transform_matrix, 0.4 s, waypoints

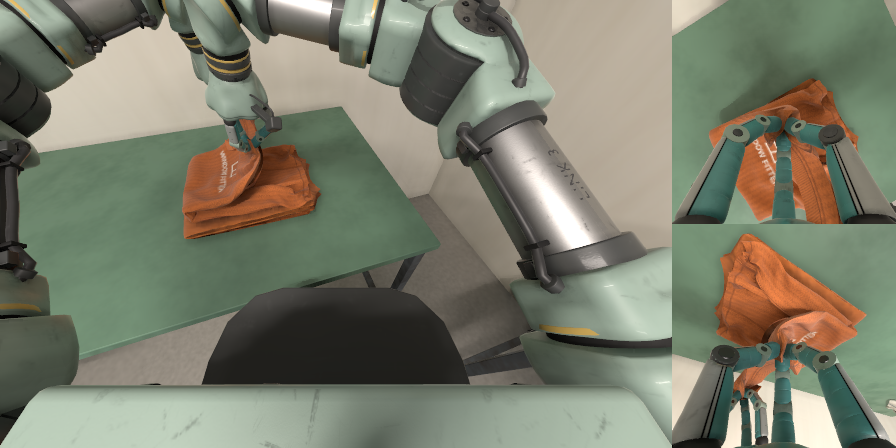R 515 182 1009, 22 18 -96, -34 94 10, 0, tips 0 -13 142, 3 3 145, -6 1 147. L 684 239 1008, 37 -7 -93, 28 -94 18, 3, tips 0 9 146, 10 -6 147, -8 -5 146. Base. Head 0 52. Camera 102 1 1273, 61 0 -79, 0 -100 0
right matrix: -0.915 -0.335 0.223 0.515 -0.298 0.937 0.185 0.182 -0.271 0.103 -0.957 1.009; gripper: 0.000; thumb: 0.000 -0.013 0.142; index: 0.003 0.003 0.145; middle: -0.006 0.001 0.147
left matrix: 0.887 0.279 0.369 0.684 0.327 -0.942 -0.073 0.239 0.327 0.185 -0.927 1.008; gripper: 0.003; thumb: 0.000 0.009 0.146; index: 0.010 -0.006 0.147; middle: -0.008 -0.005 0.146
base: 0.000 0.000 0.000
head: -0.001 0.908

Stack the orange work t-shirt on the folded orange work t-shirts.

right matrix: -0.915 -0.336 0.225 0.514 -0.298 0.936 0.185 0.185 -0.273 0.102 -0.957 1.009; gripper: 0.040; thumb: 0.000 0.011 0.127; index: -0.030 -0.018 0.109; middle: 0.033 -0.019 0.106
left matrix: 0.886 0.279 0.370 0.683 0.327 -0.942 -0.073 0.243 0.328 0.185 -0.926 1.009; gripper: 0.043; thumb: 0.000 -0.023 0.122; index: -0.028 0.017 0.109; middle: 0.029 0.016 0.109
base: 0.001 -0.002 0.000
head: -0.003 0.908
